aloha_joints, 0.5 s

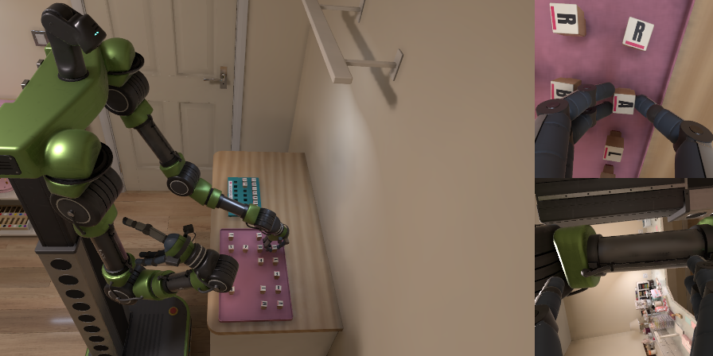R joints 17 0 129 0 108 0, 176 -251 581, -95 29 -11, 10 -3 -99, 126, tips 0 -75 146, 12 74 147, -12 74 147. L joints -15 22 52 152 42 34, 623 122 40, -3 12 -99, 99 10 -2, 20, tips 0 19 145, 12 -18 147, -12 -18 147. Torso joints 785. Base. Camera 389 -869 1410, 12 71 -69, 99 -7 10
[-0.270, 0.384, 0.910, 2.651, 0.730, 0.600, 0.16, 0.000, 0.019, 0.145, 0.012, -0.018, 0.147, -0.012, -0.018, 0.147, 0.302, -0.003, 2.249, 0.001, 1.878, 0.004, 1.00, 0.000, -0.075, 0.146, 0.012, 0.074, 0.147, -0.012, 0.074, 0.147, 0.785, 0.000, 0.000, 0.000]

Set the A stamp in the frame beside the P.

[-0.270, 0.377, 0.932, 2.659, 0.743, 0.590, 0.02, 0.000, 0.007, 0.141, 0.012, -0.009, 0.143, -0.012, -0.008, 0.144, 0.302, -0.003, 2.249, 0.001, 1.878, 0.004, 1.00, 0.000, -0.075, 0.146, 0.012, 0.074, 0.147, -0.012, 0.074, 0.147, 0.785, 0.000, 0.000, 0.000]
